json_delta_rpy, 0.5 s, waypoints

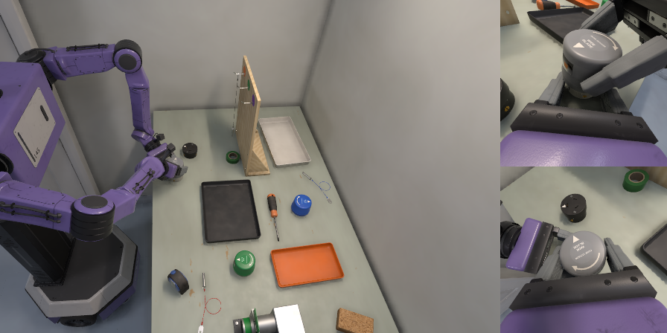R 504 105 864, 35 65 -67, 88 -47 0, 74. L 493 109 819, 62 -68 -39, -74 -67 0, 65. Base. Camera 614 -745 1864, 15 64 -75, 99 -9 11

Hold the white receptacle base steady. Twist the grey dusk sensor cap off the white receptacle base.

{"right": {"position": {"x": 0.0, "y": -0.4, "z": 6.1}, "rotation": {"roll": -0.1, "pitch": 0.0, "yaw": 0.3}, "grip": 0.68}, "left": {"position": {"x": -0.9, "y": -0.2, "z": 0.1}, "rotation": {"roll": 0.0, "pitch": 0.0, "yaw": -1.2}, "grip": 0.58}}
